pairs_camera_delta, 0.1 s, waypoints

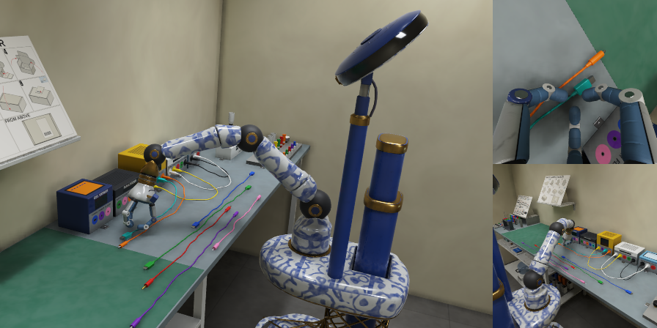R -375 211 1572, -28 96 -8, -95 -28 -10, 24, tips 0 -20 133, 18 10 133, -17 10 133. Base. Camera 1573, 8 -94 -33

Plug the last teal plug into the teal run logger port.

position x=+0 y=+0 z=+0 rotation rx=-0.1 ry=-0.3 rz=+0.1 grip=+1 thumb thumb_x=+0 thumb_y=+0 thumb_z=+0 index index_x=+1 index_y=+0 index_z=+0 middle middle_x=+0 middle_y=+1 middle_z=+0 | base forward=+0 left=-1 turn_left=+0.0
